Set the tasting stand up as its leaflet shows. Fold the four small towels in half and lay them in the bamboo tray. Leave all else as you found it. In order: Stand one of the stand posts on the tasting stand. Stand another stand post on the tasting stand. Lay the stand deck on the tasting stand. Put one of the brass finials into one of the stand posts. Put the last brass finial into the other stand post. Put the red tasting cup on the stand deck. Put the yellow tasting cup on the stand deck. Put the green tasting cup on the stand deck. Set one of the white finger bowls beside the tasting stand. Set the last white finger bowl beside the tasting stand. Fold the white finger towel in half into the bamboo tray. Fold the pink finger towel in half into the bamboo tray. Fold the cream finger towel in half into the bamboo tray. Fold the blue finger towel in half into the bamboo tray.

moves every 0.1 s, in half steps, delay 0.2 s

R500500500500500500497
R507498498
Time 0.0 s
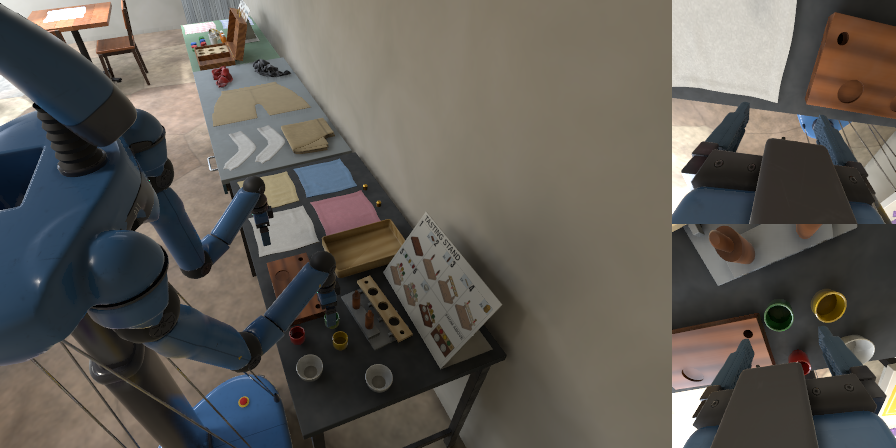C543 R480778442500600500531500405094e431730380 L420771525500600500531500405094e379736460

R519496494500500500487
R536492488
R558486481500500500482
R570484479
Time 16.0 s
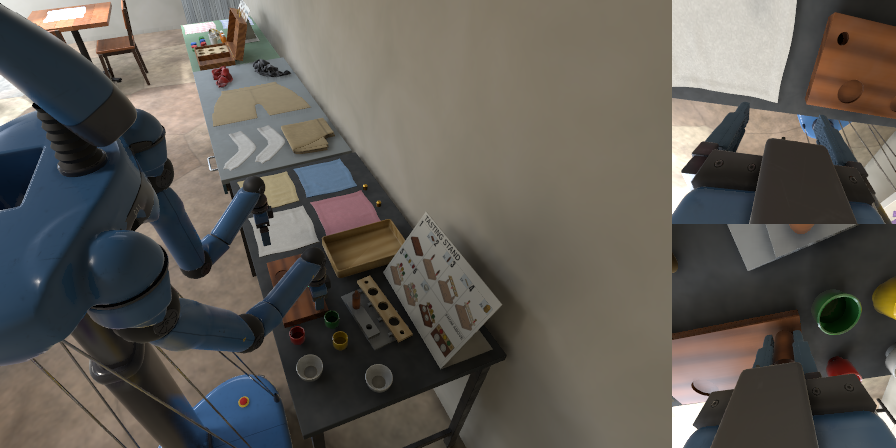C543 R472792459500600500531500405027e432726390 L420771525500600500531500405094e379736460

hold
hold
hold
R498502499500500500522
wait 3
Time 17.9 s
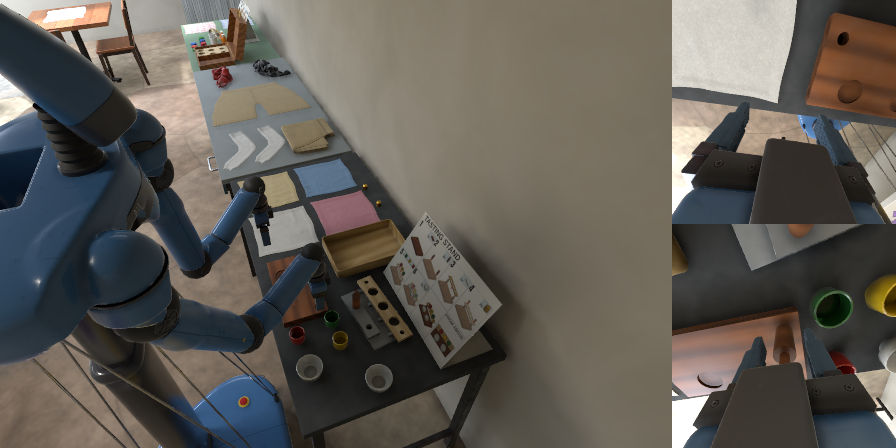C543 R472784459500600500531500405056e431726390 L420771525500600500531500405094e379736460

R499450502
R500464500
R500480500
hold
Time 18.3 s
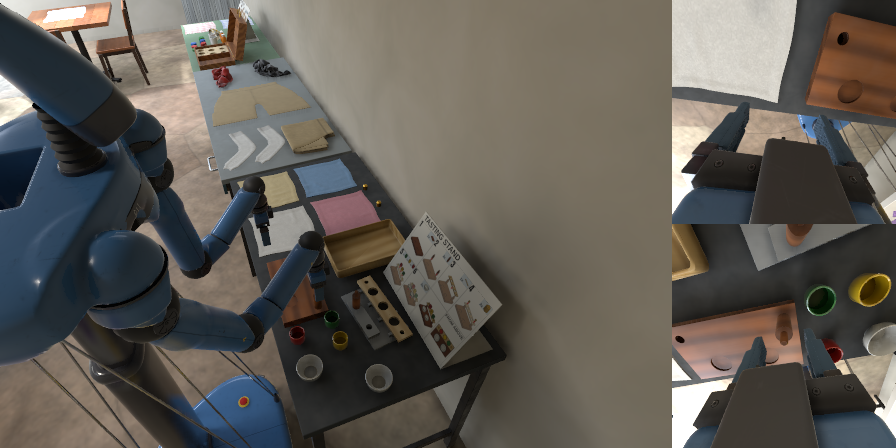C543 R472772459500600500531500405056e432725390 L420771525500600500531500405094e379736460

hold
hold
R504500484 L512498491
R510498467500500500503 L526498482500500500496
R519498443 L543498469
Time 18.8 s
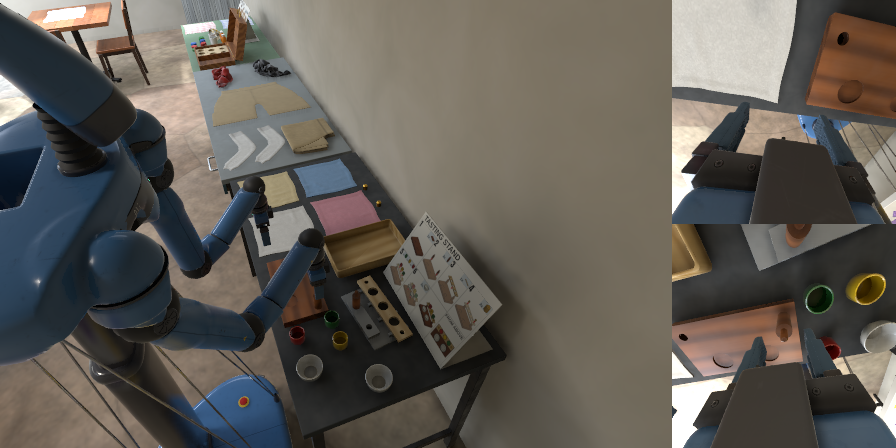C543 R472772459500600500531500405056e432726390 L420771525500600500531500405094e379736460

R526500422500500500504 L560498458500500500492
R528500412 L568498453
R529498410 L571500451500500500489
R529498408 L571500451
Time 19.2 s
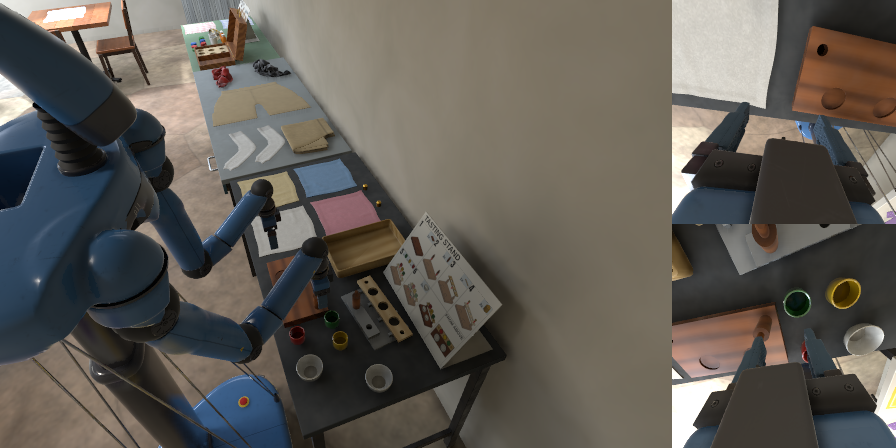C543 R477771444500600500531500405060e430730380 L431771517500600500531500405091e381736460

R529500410500500500503 L571498451499500497497
R529500410 L571498451
R529498408 L571498451498500499496
R529498408 L573498452
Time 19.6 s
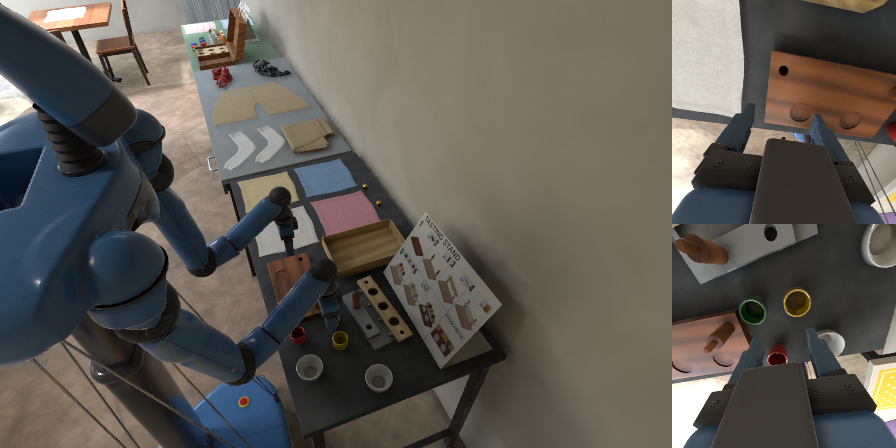C543 R484771424500600501531501405063e427733369 L447771506500600500531500405080e386736462

R529500408498500499504 L571498451501500498497
R529498408 L567500450
R529498408 L565500451498500499497
R529498410 L560500454
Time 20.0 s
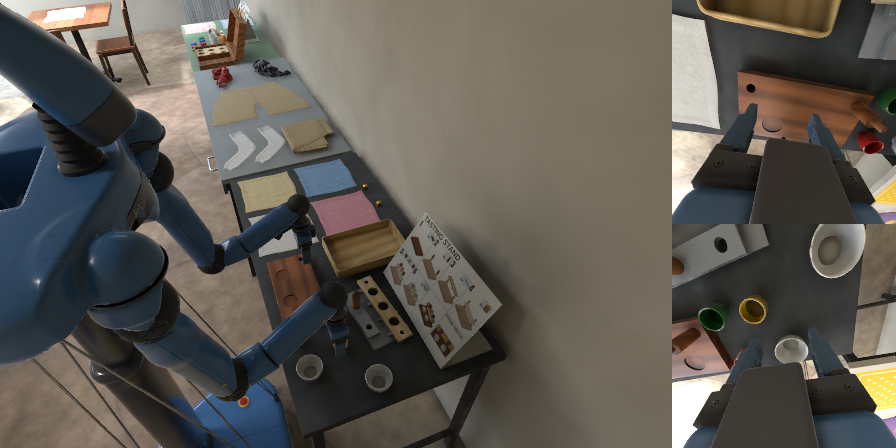C543 R490771404500600501531501405067e425735362 L463770495500600501531501405073e395734463

R530498411498500499503 L556502452500500500497
R529498415 L554502452
R526500424 L554502452499500497497
R517500447 L555502450
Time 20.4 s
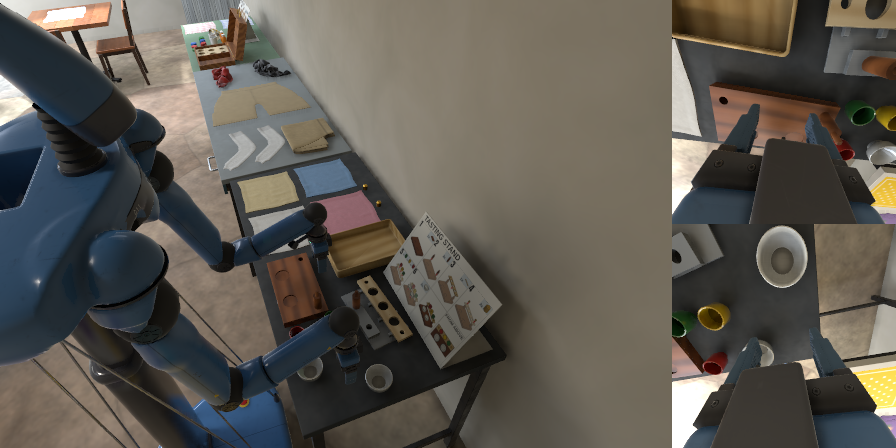C543 R497770383500600501531501405070e425735358 L477771484499600500531501405067e404732463

R510498472 L554502452500500500497
R504498489 L554502452
L554502452498500499497
L556502452
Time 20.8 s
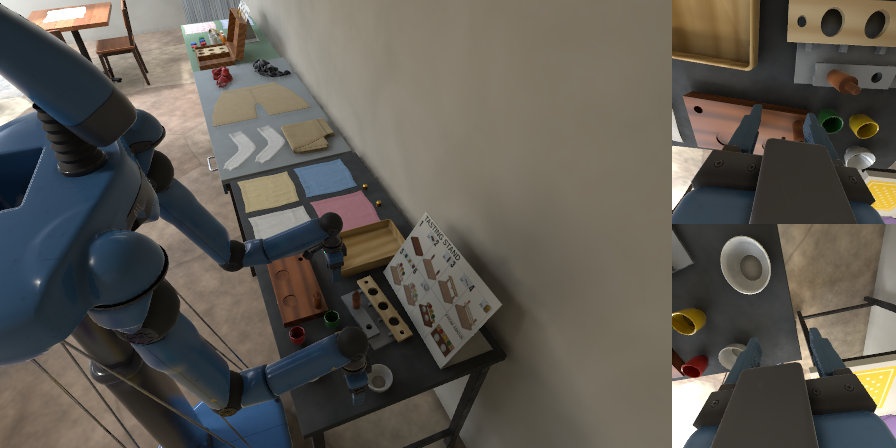C543 R500770373500600500531500405070e426735356 L489772473499600500531501405061e413729461

L554500452
L546500457501502498500
L536500466
L522500480
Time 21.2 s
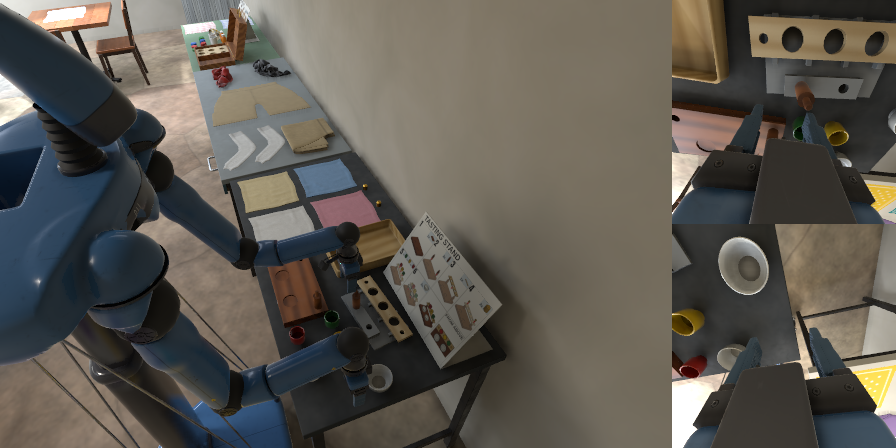C543 R500770373500600500531500405070e426735356 L501772463499600500531500405058e423724458

L510500491
hold
hold
hold
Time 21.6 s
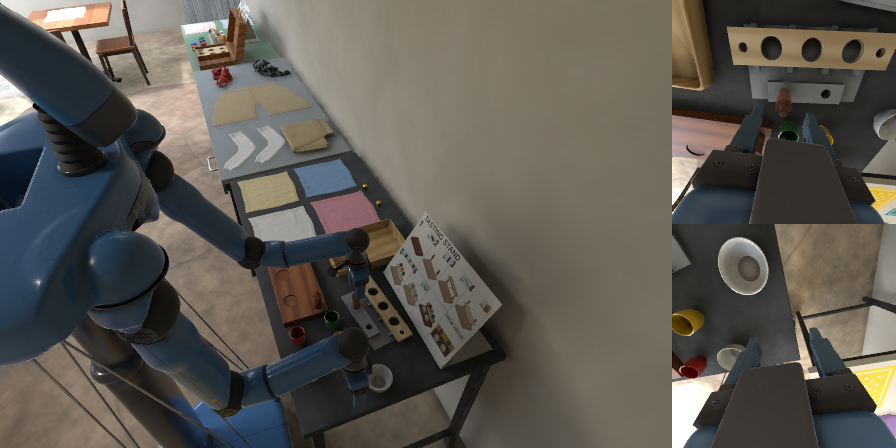C543 R500770373500600500531500405070e426735356 L506772459500600500531500405058e426722457

hold
L500506500500500500497
L500514500500500500494
L499528502
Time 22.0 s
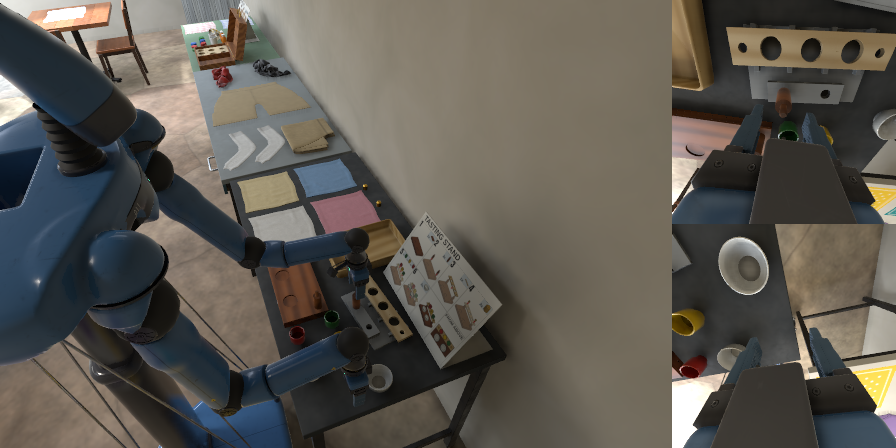C543 R500770373500600500531500405070e426735356 L506773459500600500531500405058e426722457

L499538502500500500492
L497542501
L500544500500500500497
L500544500
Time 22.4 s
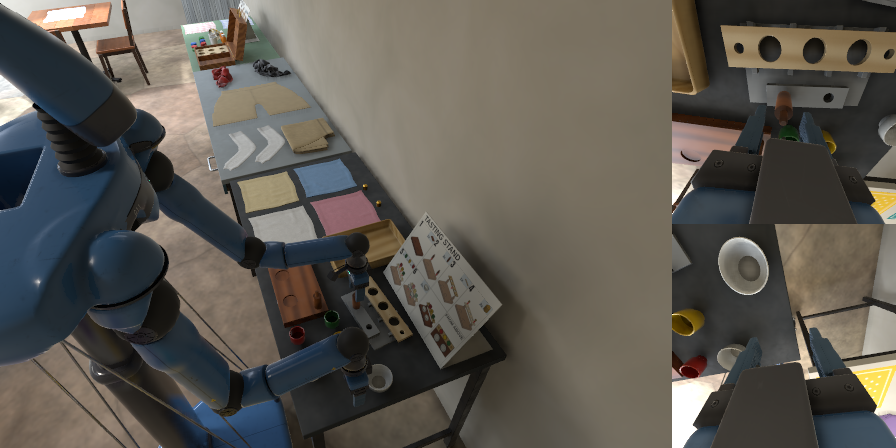C543 R500770373500600500531500405070e426735356 L506780459500600500531500405050e426722457

L500540500
L500530500
L500518500
L500508500
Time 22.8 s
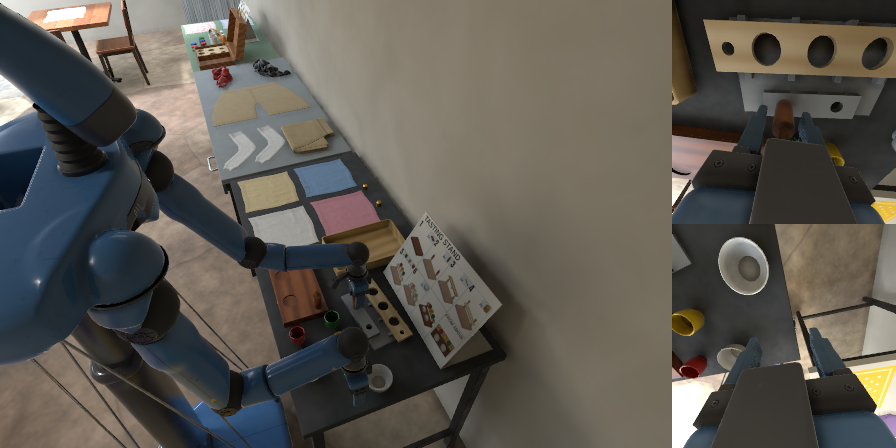C543 R500770373500600500531500405070e426735356 L505789459499600500531500405047e426722457

hold
hold
hold
hold
L498500499500500500460
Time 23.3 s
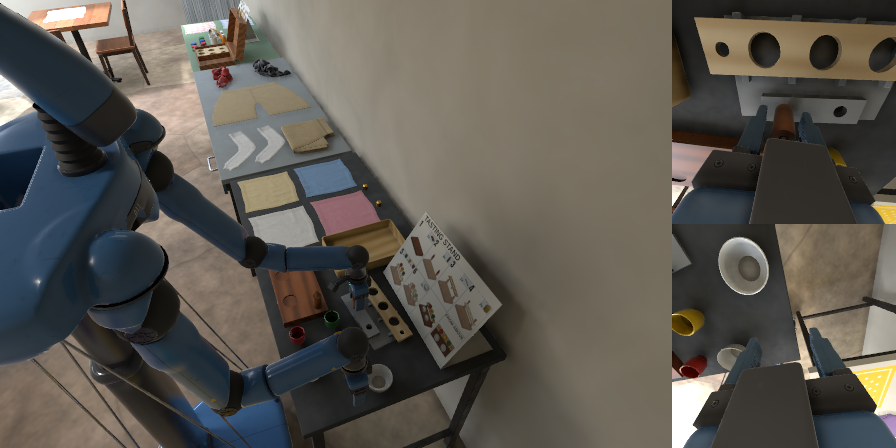C543 R500770373500600500531500405070e426735356 L505791459500600500531500405047e426722457

L498500499500500500460
L500500500500500500460
hold
L500498500500500500460
L500498500500500500470
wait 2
